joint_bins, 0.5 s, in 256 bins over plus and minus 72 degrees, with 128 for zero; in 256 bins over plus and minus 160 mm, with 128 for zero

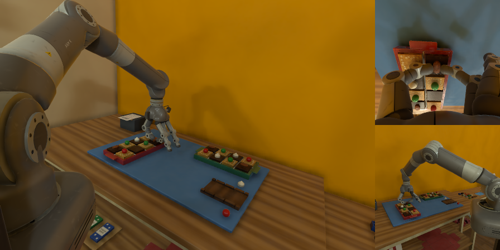R joints -9 60 -43 74 21 73 71, 702 -183 46, -1 -1 -100, -64 -77 2, 14, tips 0 -22 158, 30 111 168, 0 16 159, -30 110 168. Torso joints 710. Base. Camera -200 -232 437, 94 -10 -32, -8 -99 9

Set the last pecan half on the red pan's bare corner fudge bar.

128 128 128 128 128 128 128 35 128 124 129 128 128 128 128 133 129 128 128 128 128 128 128 128
